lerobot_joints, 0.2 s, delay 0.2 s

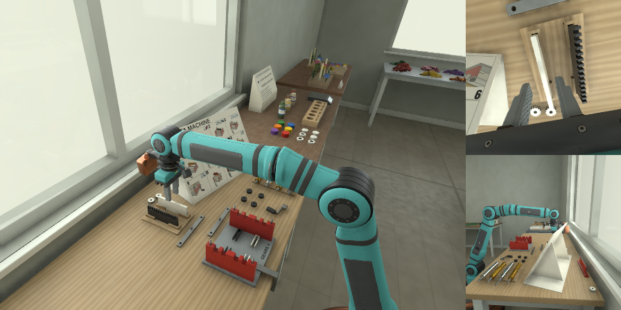R joints 2 19 77 0 84 -2, 848 -28 93, 0 1 -100, 0 100 1, 34. Base. Camera 358 576 740, 34 -78 -53, -90 -43 6
{"j1.pos": 2.1, "j2.pos": 18.7, "j3.pos": 76.8, "j4.pos": 0.3, "j5.pos": 84.3, "j6.pos": -2.3, "grip.pos": 31, "forward.pos": 0.0, "left.pos": 0.0, "turn_left.pos": 0.0}

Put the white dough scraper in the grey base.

{"j1.pos": 2.1, "j2.pos": 18.7, "j3.pos": 77.7, "j4.pos": 0.2, "j5.pos": 83.4, "j6.pos": -2.0, "grip.pos": 31, "forward.pos": 0.0, "left.pos": 0.0, "turn_left.pos": 0.0}
